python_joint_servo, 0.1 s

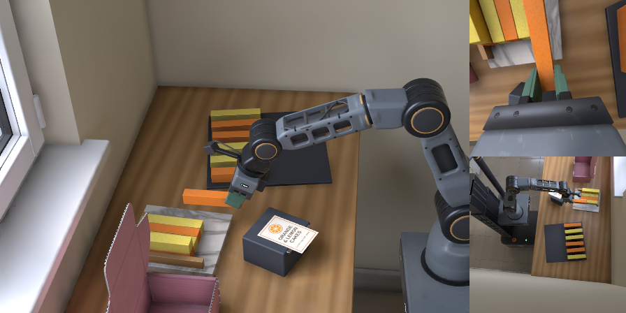R joints -4 15 94 -6 48 12, 581 21 106, 40 -5 -91, -10 -99 1, 24. Torso joints 333. Camera 388 1377 1292, 11 -78 -61, -99 -9 -6
arm.servo_j([-0.066, 0.258, 1.635, -0.100, 0.837, 0.218])
arm.gripper.move(0.024)
torso.move(0.333)

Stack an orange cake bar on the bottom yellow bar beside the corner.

arm.servo_j([-0.165, 0.335, 1.526, -0.163, 0.865, 0.363])
arm.gripper.move(0.023)
